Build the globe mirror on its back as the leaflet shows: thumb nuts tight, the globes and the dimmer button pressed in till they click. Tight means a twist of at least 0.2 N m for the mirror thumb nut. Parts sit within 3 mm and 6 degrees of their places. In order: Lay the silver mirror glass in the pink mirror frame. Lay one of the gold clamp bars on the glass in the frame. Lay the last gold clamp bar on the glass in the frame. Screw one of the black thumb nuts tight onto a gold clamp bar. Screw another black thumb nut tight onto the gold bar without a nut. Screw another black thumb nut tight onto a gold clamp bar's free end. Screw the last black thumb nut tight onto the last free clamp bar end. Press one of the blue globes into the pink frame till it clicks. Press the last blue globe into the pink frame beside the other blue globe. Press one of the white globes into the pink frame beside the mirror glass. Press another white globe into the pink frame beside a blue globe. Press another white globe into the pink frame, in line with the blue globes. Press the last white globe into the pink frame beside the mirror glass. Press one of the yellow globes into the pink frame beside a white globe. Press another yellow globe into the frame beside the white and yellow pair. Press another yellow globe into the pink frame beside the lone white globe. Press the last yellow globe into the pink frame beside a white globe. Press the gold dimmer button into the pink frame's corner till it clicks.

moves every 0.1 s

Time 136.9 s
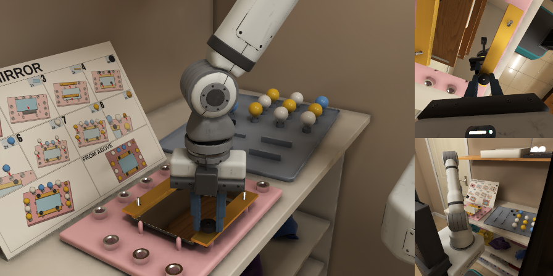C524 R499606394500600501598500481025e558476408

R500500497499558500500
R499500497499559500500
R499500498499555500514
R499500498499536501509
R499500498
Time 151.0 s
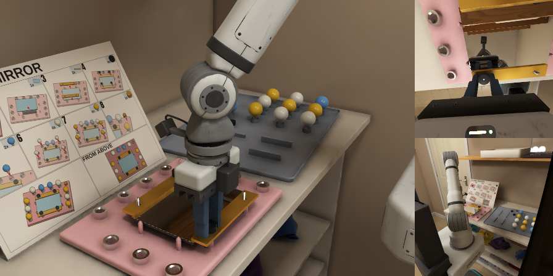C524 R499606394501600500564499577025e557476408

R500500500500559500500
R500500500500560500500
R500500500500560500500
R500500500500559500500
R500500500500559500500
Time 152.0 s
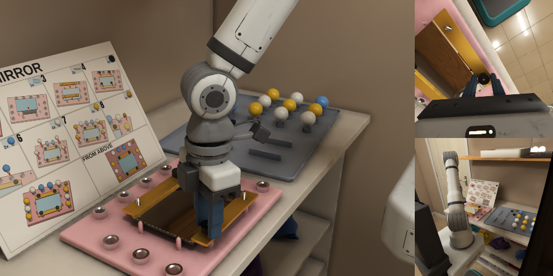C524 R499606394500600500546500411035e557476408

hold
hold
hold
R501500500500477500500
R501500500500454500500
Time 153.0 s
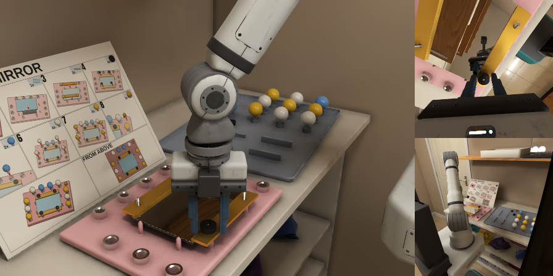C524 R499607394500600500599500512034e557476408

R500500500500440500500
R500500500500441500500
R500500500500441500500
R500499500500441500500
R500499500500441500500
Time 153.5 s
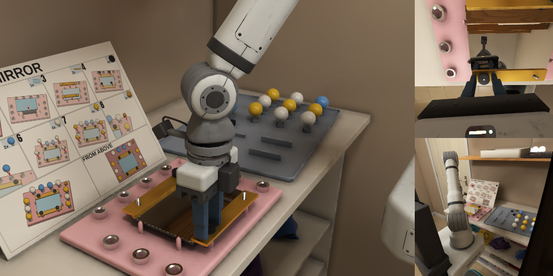C524 R499606394500600500539500592034e557476408

R500500500500441500500
R500500500500441500500
R500500500500441500500
R500500500500441500500
R500500500500441500500
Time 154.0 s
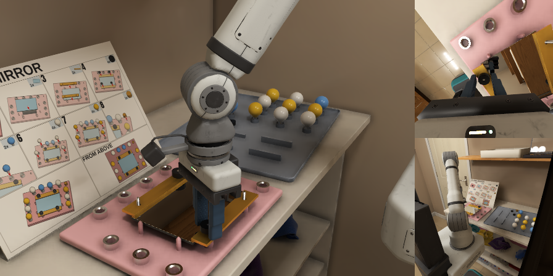C524 R499607394500600500449500586034e557476408

R500500500500441500500
R501500500500440500500
R501500500500440500500
R500500500500441500500
R500499500500441501500
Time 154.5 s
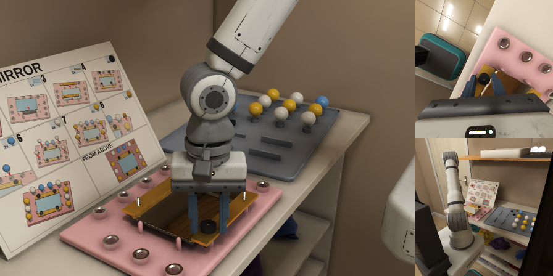C524 R499607394501600500401501489034e557476408

R500499500500441501500
R500499500500441500500
R500500500500441500500
R500501500500441500500
R500500500500441500500
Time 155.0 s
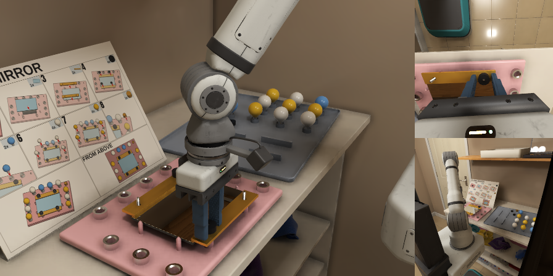C524 R499607394500600500459500409034e557476408

R500499500500444500500
R500500500500464500500
R501500500500485500500
R500500500
R500500500500500500466
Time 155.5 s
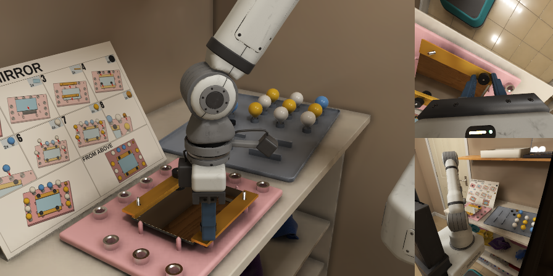C524 R499607394501600500501500400034e557476408

hold
hold
hold
hold
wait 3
R500499500500523500500
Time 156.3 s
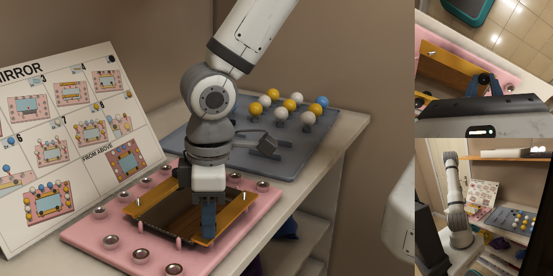C524 R499607394501600500501500400025e557476408

R500499500500546500500
R500499500500559501500
R500499500500559501500
R500499500500559500500
R500500500500559500500
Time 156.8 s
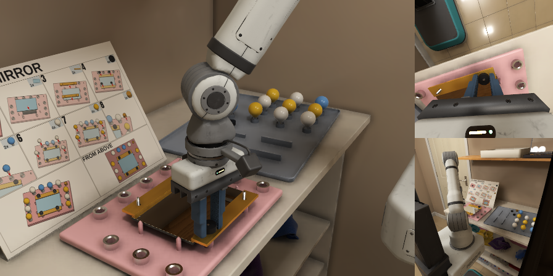C524 R499607394500600500421500439025e557476408

R500500500500560500500
R500500500500560500500
R500500500500559500500
R500500500500559500500
R500500500500559500500
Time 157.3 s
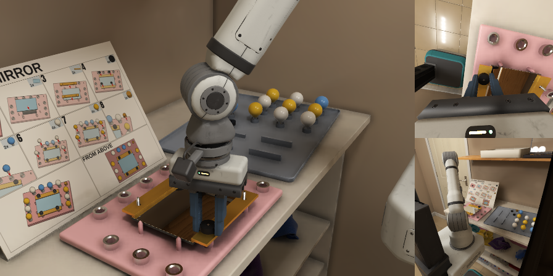C524 R499607394500600501408500538025e557477407

R500500500500560500500
R500500500500559500500
R500500500500559501500
R500500500500559501500
R500500500500560500500
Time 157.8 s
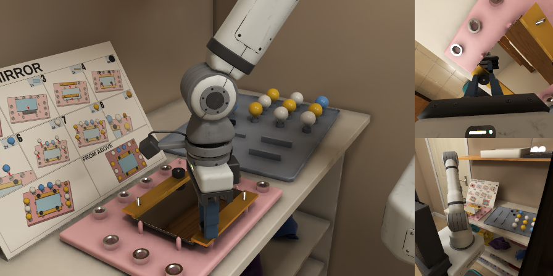C524 R499607394500600500486500599025e557476408

R500500500500560500500
R500500500500559500500
R500500500500559500500
R500500500500559500500
R500500500500560500500
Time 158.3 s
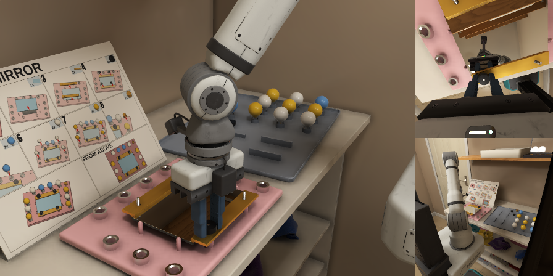C524 R499607394500600500579500562025e557477408

R500500500500559500500
R500500500500559500500
R500500500500559500500
R500500500500560500500
R500500500500560500500
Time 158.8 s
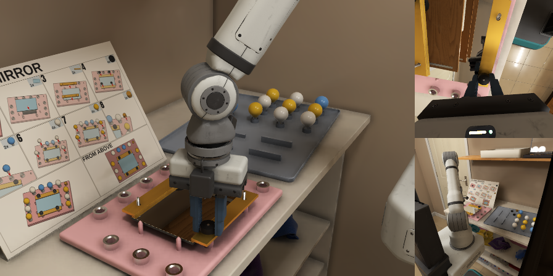C524 R499607394500600500593500463025e557477408

R500500500500559500500
R500500500500555500514
R500500500500536500509
R500500500500515500500
hold
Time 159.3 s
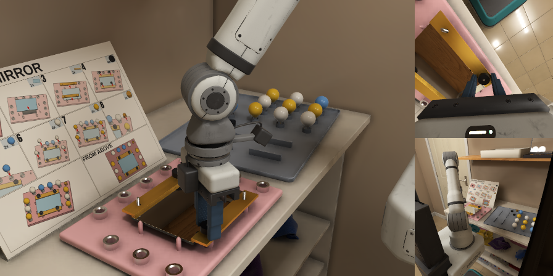C524 R499607394500600500544500410032e557477408

hold
hold
R500500500500477500500
R500499500500454500500
R500499500500441500500
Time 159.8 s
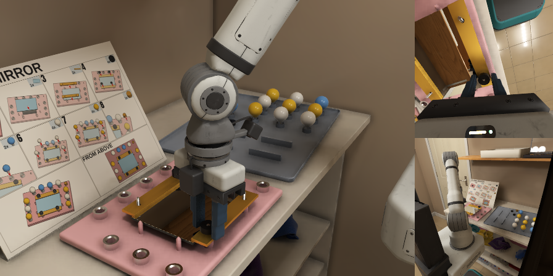C524 R499607394500600500576500435034e557477408

R500499500500441500500
R501500500500441500500
R501500500500441500500
R500500500500440500500
R500500500500440500500
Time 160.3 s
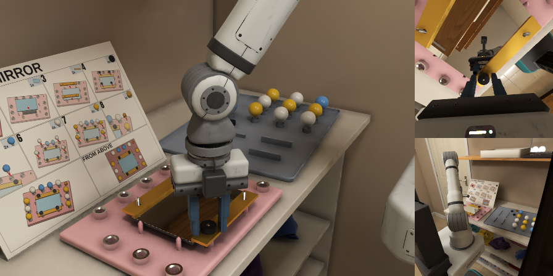C524 R499607394500600500594500533034e557476408

R500500500500441500500
R500499500500441500500
R500499500500441500500
R500500500500441500500
R500500500500441500500
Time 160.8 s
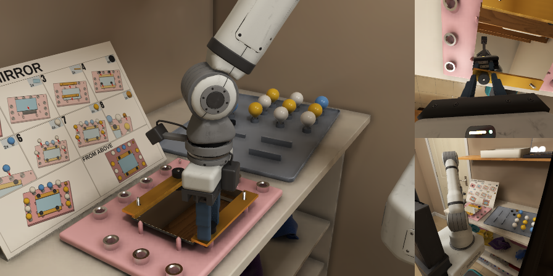C524 R499607394500600500520500598034e557476408

R500500500500441500500
R500500500500441500500
R500500500501440500500
R500499500501440500500
R500499500500441500500
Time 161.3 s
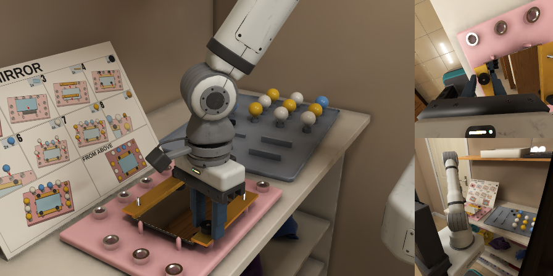C524 R499607394500600501432500573034e557476407

R500499500500441500500
R500500500500441500500
R501500500500441500500
R501500500500441500500
R500500500500441500500
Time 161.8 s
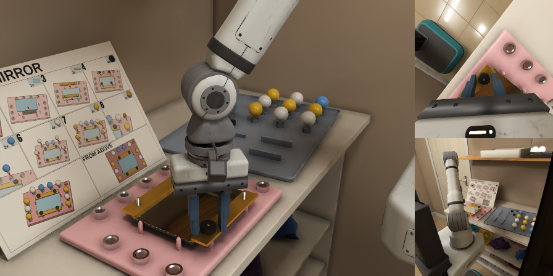C524 R499607394500600500405500469034e557476408

R500500500500440500500
R500500500500440500500
R500499500500441500500
R500499500500441500500
R500499500500445500500
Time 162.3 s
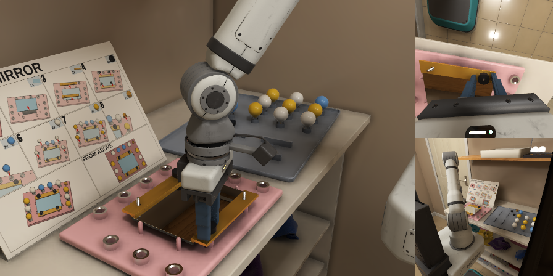C524 R499607394500600500479501402034e557476408

R500500500500464500500
R500500500500485500500
hold
R500500500500500500466
hold
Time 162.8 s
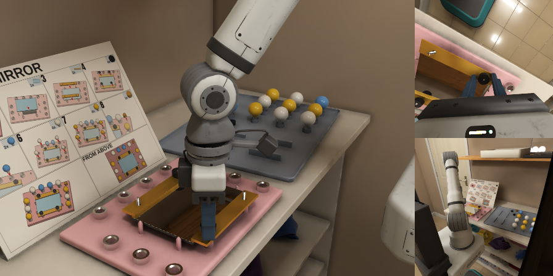C524 R499607394500600501501501400029e557476408

hold
hold
hold
hold
R500500500500522500500
R500500500500543500500
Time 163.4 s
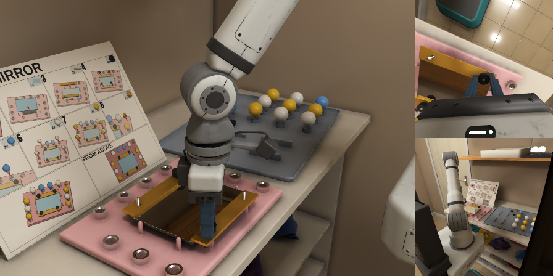C524 R499607394500600501482501402026e557476408

R500500500500554500500
R500500500500555500500
R500500500500556500500
R500500500500556500500
R500500500500555500500
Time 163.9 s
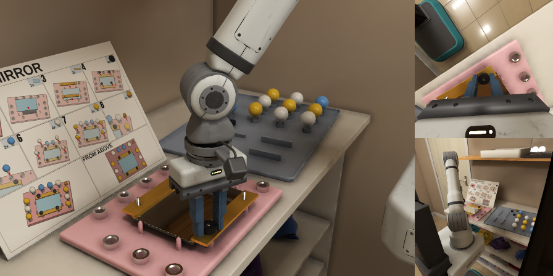C524 R499607394501600500409501459026e557476408

R500500500500555500500
R500500500500555500500
R500500500500555500500
R500500500500555500500
R500500500500555500500
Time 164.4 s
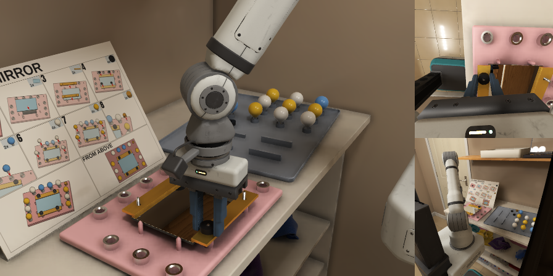C524 R499607394500600500415500552026e557476408

R500500500500556500500
R500500500500556500500
R500500500500555500500
R500500500500555500500
R500500500500555500500
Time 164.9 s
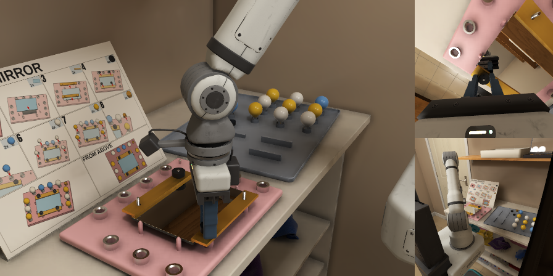C524 R499607394500600500485500599026e557476408

R500500500500555500500
R500500500500555500500
R500500500500554500500
R500500500500544500500
R500500500500533500500
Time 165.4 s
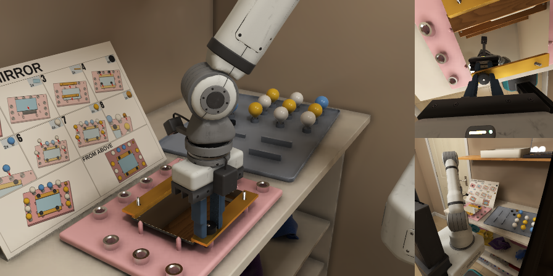C524 R499607394500600500573500568026e557476408

R500500500500526500500
R500500500500525500500
R500500500500525500500
R500500500500525500500
R500500500500525500500
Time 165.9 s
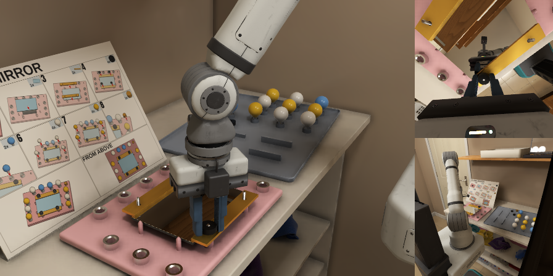C524 R499607394500600500595500530026e557476408

R500500500500525500500
R500500500500525500500
R500500500500525500500
R500500500500526500500
R500500500500526500500
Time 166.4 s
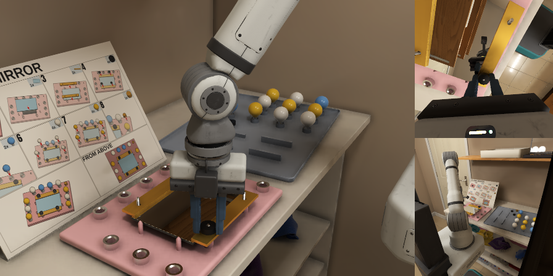C524 R499607394500600500599500486025e557476408

R500500500500525500500
R500500500500524500500
R500500500500519500500
R500500500500497500500
hold
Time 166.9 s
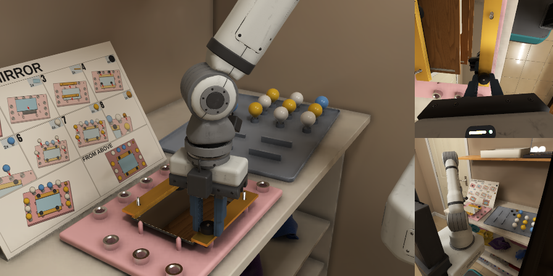C524 R499607394500600500594500467025e557477408

hold
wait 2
R500500500500499500515
R500500500500499500513
hold
hold
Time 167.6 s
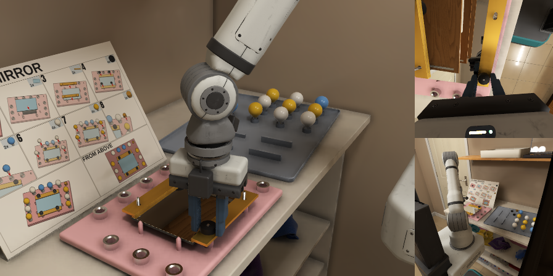C524 R499607394500600500595500468035e557477408

hold
hold
R500499500
R500493501500499500500
R501486502500497500500
R502487510500495500500
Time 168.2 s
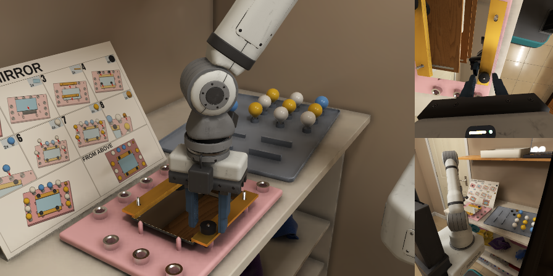C524 R499604394500600500596500471038e559475408

R504493520500493500500
R505497535500490500500
R507498545500487500500
R509500552500484500500
R509500554500482500500
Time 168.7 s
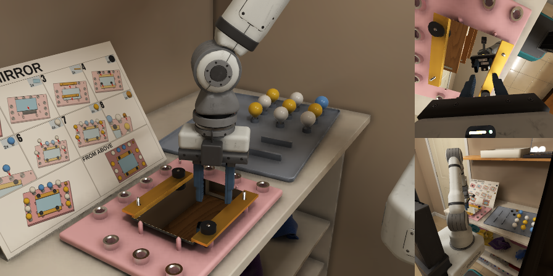C524 R501602410500600500599500486038e562472417

R509500553500481500500
R508500552501480500500
R507500550501480500500
R506499548501480500500
R505499547501480500500
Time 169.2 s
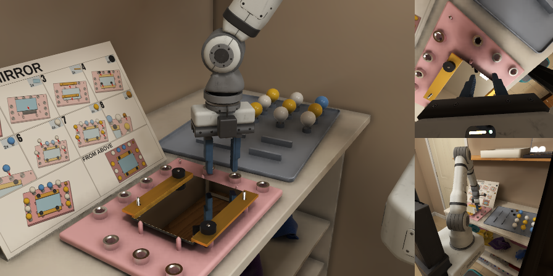C524 R506602439500600500597500524038e564471430

R503500546501480500500
R502500545500480499500
R501500545500480499500
R500500545501480500500
R499500545501480500500
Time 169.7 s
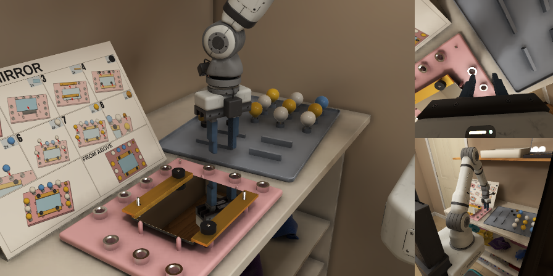C524 R506602462501600500583500556038e564473442

R498500545501480500500
R497500546500480500500
R496500547500481500500
R495500548500481500500
R493500549501480500500
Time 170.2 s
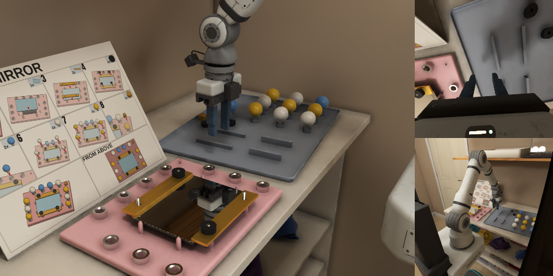C524 R505602483501600499561500579038e562478454

R492500551501480500500
R491499553501480500500
R490500555500481500500
R490500555500482500500
R490502553500484501500
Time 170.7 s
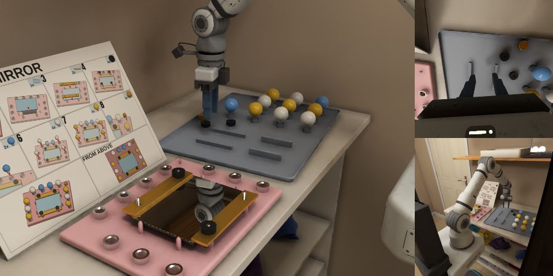C524 R500602513501600499528500596038e559488468

R492508544501488501500
R494516532501492500500
R497520518501496500500
R498518508
R500510502
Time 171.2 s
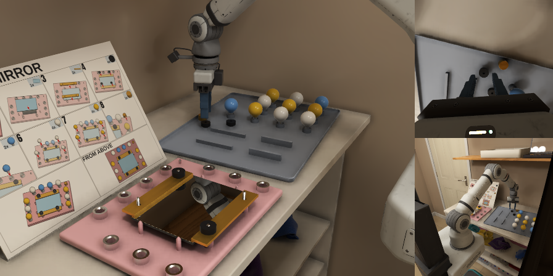C524 R497609527501600500515500599038e556499477

R500504499
hold
hold
hold
hold
R500506500500499500500
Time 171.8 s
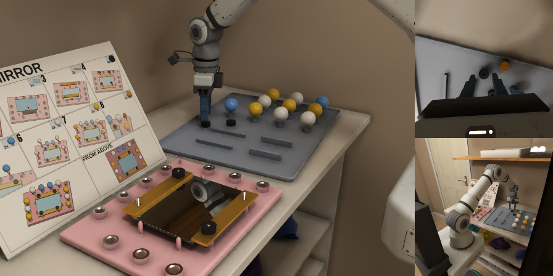C524 R497610527500600500515500599038e556499477

R500513500
R500516500
R500513500
R500508500
hold
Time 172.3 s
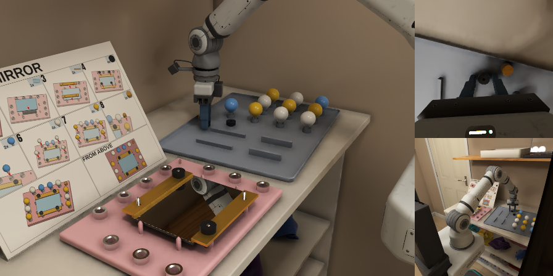C524 R497617527500600500514500599038e554503478

hold
R501499500500500500462
hold
hold
hold
hold
